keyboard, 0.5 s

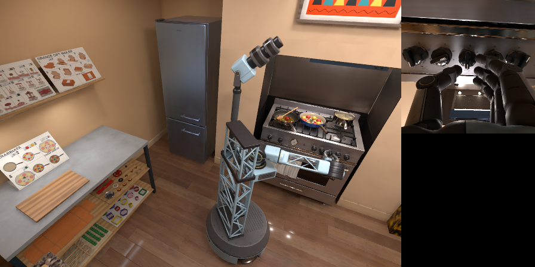R 1242 1293 1488, 45 0 89, -89 0 45, 26, tips 0 -26 176, 30 24 178, 0 24 178, -30 24 178. Base. Camera 1288, 0 57 82, 100 0 0

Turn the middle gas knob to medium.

> d5 f3 w11 x15 thumb 0 6 1 index 0 -10 0 middle 0 -11 0 ring 0 -9 0
